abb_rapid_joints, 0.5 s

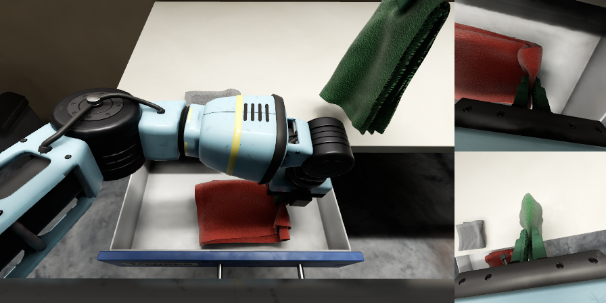R joints 145 48 -84 96 91 -96 47, 580 -276 1063, 37 1 -93, 1 -100 0, 8. L joints 111 -11 -97 82 80 -89 94, 400 -125 729, 0 9 -100, -1 -100 -9, 9. Torso joints 312. Base. Head 0 56. Camera 215 0 1201, 56 0 -83, 0 -100 0
T_ROB_R: MoveAbsJ [145.5,48.4,-84.1,95.6,91.4,-96.2,47.0], vmax, fine, tool0;
T_ROB_R: g_MoveTo 8.1;
T_ROB_L: MoveAbsJ [111.5,-10.7,-97.3,82.3,79.5,-88.9,93.6], vmax, fine, tool0;
T_ROB_L: g_MoveTo 9.0;
Set_torso [312.4];
Set_base [0.0,0.0,0.0];
Set_head [0.1,55.9];

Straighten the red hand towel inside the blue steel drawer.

T_ROB_R: g_MoveTo 4.0;
T_ROB_L: MoveAbsJ [110.5,-14.3,-95.8,77.6,78.3,-83.4,92.3], vmax, fine, tool0;
T_ROB_L: g_MoveTo 5.2;
Set_base [0.1,-0.2,0.0];
Set_head [0.1,56.0];
